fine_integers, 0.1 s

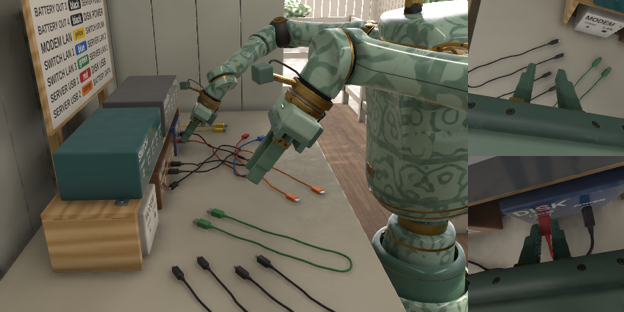R 654 -221 869, 56 2 -83, 0 -100 -2, 16. L 476 404 1042, 57 1 -82, 1 -100 -1, 30. Base. Camera 508 1022 1324, 0 -92 -39, -100 1 -2
65433,-22064,86925,-29850,69,-9152,1573,47565,40384,104150,-29890,-45,-9377,3019,0,0,0

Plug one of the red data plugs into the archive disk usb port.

65557,-22019,86974,-29768,37,-9306,2773,47531,40403,104159,-29888,-46,-9379,3019,-12,-1,-1
